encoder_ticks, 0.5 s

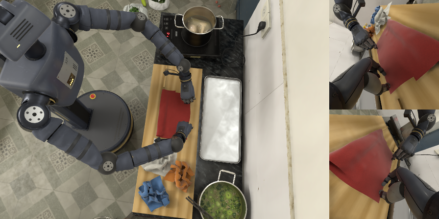R joints 60 24 -72 55 99 -49 -85, 660 -105 774, 34 2 -94, -4 100 1, 3, tips 14 34 123, 16 60 124, 6 44 72, -10 40 64, -21 39 58. L joints 65 26 -86 60 104 -39 -77, 657 87 775, 35 0 -94, -4 100 -2, 13, tips 13 -26 125, 15 -65 125, 6 -43 74, -10 -40 67, -22 -39 59. Torso joints 681. Base. Camera 577 -389 2007, -4 30 -95, 99 14 1
2729,2325,1231,2677,3171,1491,1076,3,14,34,123,16,60,124,6,44,72,-10,40,64,-21,39,58,2791,2340,1074,2728,3231,1609,1175,13,13,-26,125,15,-65,125,6,-43,74,-10,-40,67,-22,-39,59,681,0,0,2048

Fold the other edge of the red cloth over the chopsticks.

2727,2323,1232,2671,3173,1491,1071,0,16,36,123,16,59,124,6,44,66,-10,41,58,-21,40,53,2788,2338,1076,2727,3233,1610,1171,3,15,-30,125,15,-64,126,6,-43,74,-10,-40,66,-21,-40,59,680,0,0,2048
